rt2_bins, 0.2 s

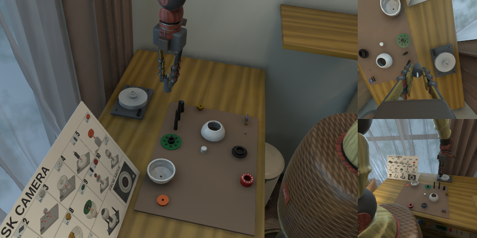R 570 -325 187, 0 0 -100, 93 -37 0, 26. Camera 541 537 829, -2 -72 -69, -100 -4 6

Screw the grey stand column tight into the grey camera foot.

0 158 110 128 128 128 110 228
